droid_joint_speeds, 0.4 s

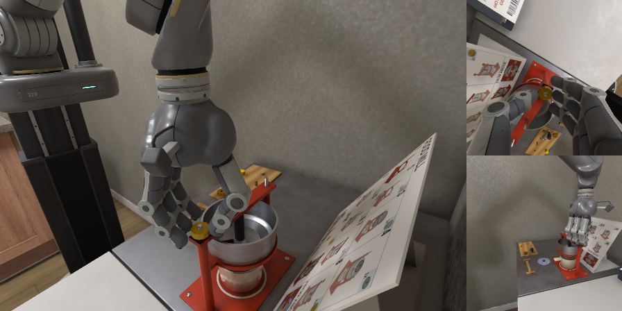R joints -26 53 -29 84 14 60 116, 690 77 197, 0 0 -100, -82 -58 0, 26, tips 0 -24 176, 30 20 178, 0 25 179, -30 21 178. Torso joints 899. Base. Camera 943 -73 426, -69 60 -41, 67 74 -5

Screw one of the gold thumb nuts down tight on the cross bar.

[0.00, 0.00, 0.00, 0.00, 0.00, 0.00, 0.00, 0.77, 0.000, -0.008, 0.000, 0.000, 0.011, 0.000, 0.000, 0.004, -0.002, 0.000, 0.008, 0.000, 0.000, 0.000, 0.000, 0.000]
